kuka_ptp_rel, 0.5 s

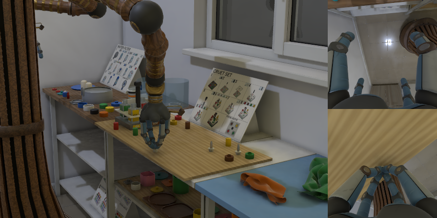R joints 79 75 -143 118 44 -56 -118, 371 -377 50, 0 0 -100, -100 1 0, 5, tips 0 -11 179, 13 0 179, 0 13 179, -12 0 179. L joints 20 68 101 130 -66 -96 -20, 111 654 310, 0 0 -100, 66 -75 0, 195, tips 0 110 179, 110 0 179, 0 -110 179, -110 0 179. Torso joints 560. Base. Camera -548 -2062 698, 48 84 -25, 87 -49 0

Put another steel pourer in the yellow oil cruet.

R: PTP_REL {A1 -4.79, A2 -0.94, A3 5.11, A4 6.63, A5 1.17, A6 -8.55, A7 6.87}
R: GRIP(0.0)
L: PTP_REL {A1 -0.05, A2 0.02, A3 -0.02, A4 0.00, A5 -0.04, A6 0.01, A7 0.06}
